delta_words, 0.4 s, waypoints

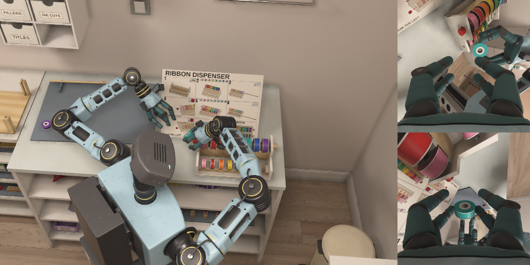R 8 1386 1113, -50 79 37, -55 5 -84, 50, tips 19 -33 131, 19 33 131, -19 28 132, -19 -24 132. L -97 1350 1165, 59 70 -40, 59 -71 -39, 37, tips 18 27 131, 19 -27 131, -19 -27 131, -19 27 131. Base. Camera 1544, 2 77 64, 100 -2 0

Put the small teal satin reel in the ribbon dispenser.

R right 108 down 10 near 31 tipnear 2 ccw 11 tipright 18 open 1t500500500m500488497r500515496 L left 110 down 26 away 46 tipaway 4 ccw 7 tipleft 11i500500500m500500500r500500500 B500500499
